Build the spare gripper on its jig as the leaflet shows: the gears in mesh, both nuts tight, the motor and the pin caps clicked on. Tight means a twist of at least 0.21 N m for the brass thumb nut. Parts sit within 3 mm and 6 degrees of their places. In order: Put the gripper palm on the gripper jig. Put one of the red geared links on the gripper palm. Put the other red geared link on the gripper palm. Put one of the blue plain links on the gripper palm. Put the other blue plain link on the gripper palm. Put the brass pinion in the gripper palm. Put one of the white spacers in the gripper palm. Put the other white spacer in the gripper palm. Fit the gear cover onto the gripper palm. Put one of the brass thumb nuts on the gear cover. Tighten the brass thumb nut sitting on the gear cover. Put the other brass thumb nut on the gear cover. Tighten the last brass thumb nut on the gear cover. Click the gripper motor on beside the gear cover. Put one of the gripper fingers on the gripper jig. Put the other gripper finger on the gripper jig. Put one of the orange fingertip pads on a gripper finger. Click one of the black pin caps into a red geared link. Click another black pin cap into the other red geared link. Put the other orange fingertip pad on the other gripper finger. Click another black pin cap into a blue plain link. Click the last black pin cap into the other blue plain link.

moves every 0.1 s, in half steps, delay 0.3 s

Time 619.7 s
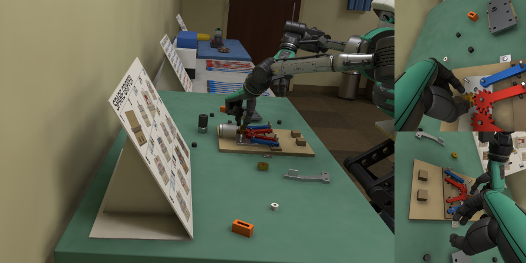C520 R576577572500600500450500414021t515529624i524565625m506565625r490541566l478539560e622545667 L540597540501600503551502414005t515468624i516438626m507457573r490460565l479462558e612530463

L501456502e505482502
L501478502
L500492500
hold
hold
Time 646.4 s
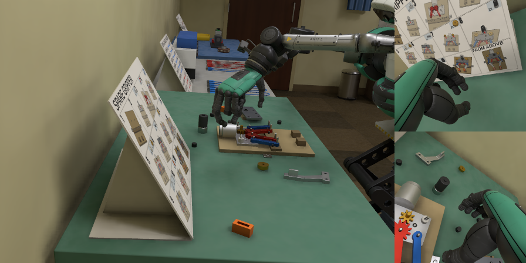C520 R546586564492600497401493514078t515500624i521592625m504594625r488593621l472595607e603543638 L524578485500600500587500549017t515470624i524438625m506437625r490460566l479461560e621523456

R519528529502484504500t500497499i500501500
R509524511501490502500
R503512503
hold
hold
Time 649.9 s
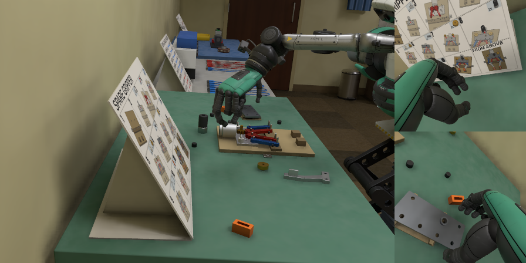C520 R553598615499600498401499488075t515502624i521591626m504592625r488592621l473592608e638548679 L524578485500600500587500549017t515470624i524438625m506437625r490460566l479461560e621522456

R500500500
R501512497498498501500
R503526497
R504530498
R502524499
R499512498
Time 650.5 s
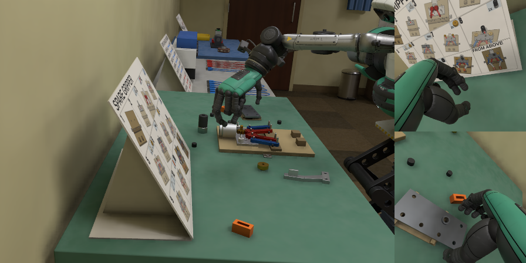C520 R553600615499600498401499488075t515502624i521591626m504592625r488592621l473592608e638548679 L524578485500600500587500549017t515470624i524438625m506437625r490460566l479461560e621522456

hold
R502500499
hold
Rt500504500i500498500m500497500r500497500l500497501
Rt500507500i500496500m500495500r500494500l500495501
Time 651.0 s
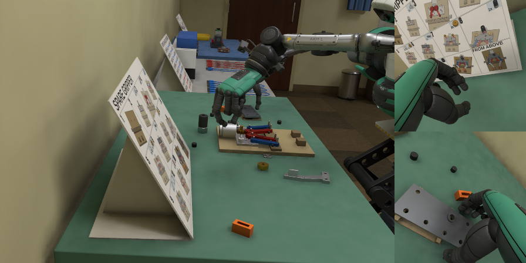C520 R553604615499600498401499487075t515502624i521591626m504592625r488592621l473592608e638550679 L524578485500600500587500549017t515470624i524438625m506437625r490460566l479461560e621522456

Ri500496500m500495500l500495501
Rt500506500i500496500m500495500r500495500
Rt499505500i500496500m500495500r500495500l499501499
Rt499505500i500496500m500495500r500495500l499503498
Rt500504500i500495500m500495500r500495500l499503498
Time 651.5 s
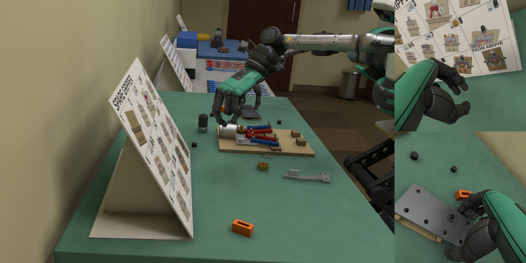C520 R553604615499600498401499488064t516508624i521588625m504587625r488587621l473584611e638550679 L524578485500600500587500549017t515470624i524438625m506437625r490460566l479461560e621522456

Rt500499500i500495500m500499500r500495500l499503498
Ri500495500r500501500l499508498
Rt500507500i500498500m500498500r500499500
Rt501522497i500493499m500494499r500498500l499506498
Rt502535493i500486498m500491498r500496500l500501500
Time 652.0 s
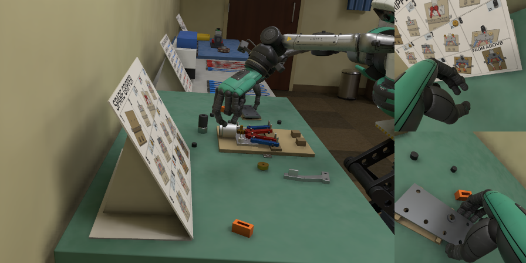C520 R553604615499600498401499488056t515510624i521581626m504582625r488580621l473583611e638550679 L524578485500600500587500549017t515470624i524438625m506437625r490460566l479461560e621522456

Rt502535492i500483498m500490498r500495500l500499500
Rt502535491i500481497m500488498l500498501
Ri500480497
hold
Rr500494499l500501500
hold
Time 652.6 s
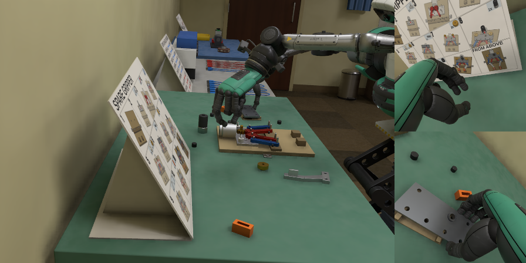C520 R553604615499600498401499488052t516514624i521581625m504581625r488581622l472588609e638550679 L524578485500600500587500549017t515470624i524438625m506437625r490460566l479461560e621522456

hold
R500496500
R500492500
R500486500
R500480500
R500474500
R500472500t500535491
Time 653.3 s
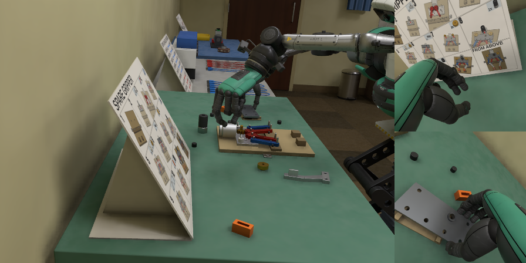C520 R553604615499600498401499488052t516514624i521581625m504581626r487580621l472588610e638550679 L524578485500600500587500549017t515470624i524438625m506437625r490460566l479461560e621522456

R500472500
R500476500
hold
hold
hold
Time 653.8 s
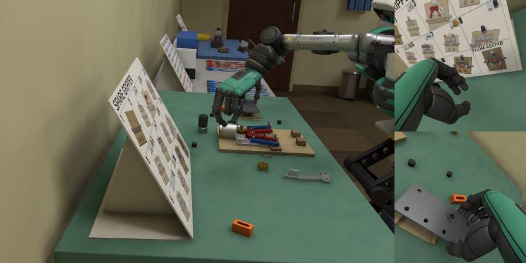C520 R553598615499600498401499488052t516514625i521581625m504581626r487580621l472588610e638548679 L524578485500600500587500549017t515470624i524438625m506437625r490460566l479461560e621522456

hold
R499484487
R496472469t499535491r501495500
R490472435500504500500e452484473
R486482404e429484454
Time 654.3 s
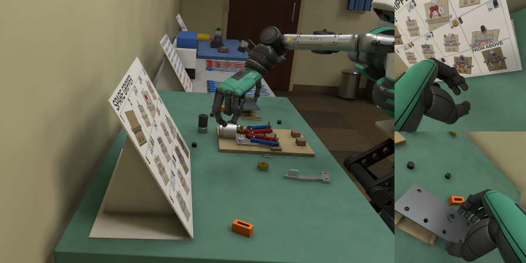C520 R553596615499600498401499488052t516514625i521581625m504581626r487580621l472588610e638548679 L524578485500600500587500549017t515470624i524438625m506437625r490460566l479461560e621522456

R482488380497506499500e415488436
R482492369497506499500e410492420
R482492364498506501500e415490410
R482492364498506501500
R481490367
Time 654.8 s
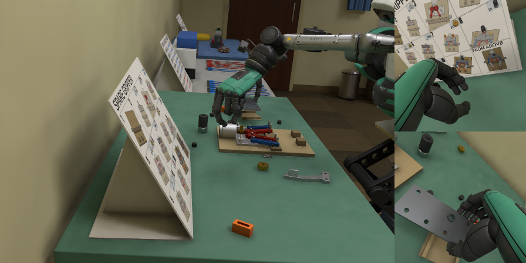C520 R549591592500600496400500491052t514514624i521581625m504581626r488581622l472588610e624545669 L524578485500600500587500549017t515470624i524438625m506437625r490460566l479461560e621522456

R484494372498504501500
R485496387498506501500e458494399
R487498406e470492413
R490502435
R495508461498502501500
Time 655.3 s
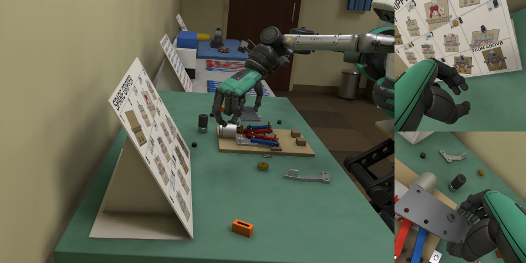C520 R545590558501600495400501496052t514514624i521581625m504581626r488581622l472588610e604544642 L524578485500600500587500549017t515470624i524438625m506437625r490460566l479461560e621522456

R498506484
hold
R501500502499500503500
hold
hold
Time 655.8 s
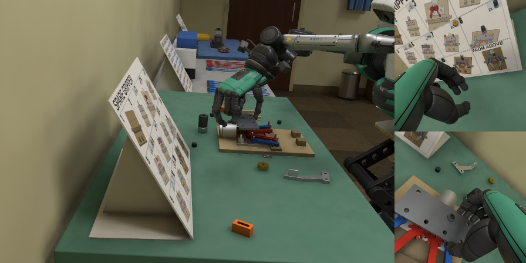C520 R543592545501600495400501498052t514514624i521581625m504581626r488581622l472588610e600544627 L524578485500600500587500549017t515470624i524438625m506437625r490460566l479461560e621523456

R504500498500502500500t502535491
R504502498500506500500
R504508498
R503512501
R503514501
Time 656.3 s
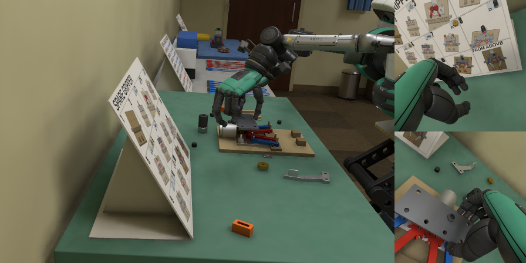C520 R543592545500600495400500499052t515514624i521581625m504581626r488581622l472588610e600544627 L524578485500600500587500549017t515470624i524438625m506437625r490460566l479461560e621523456

R500514500
R500512500
R500508500
R500504500
R502504499
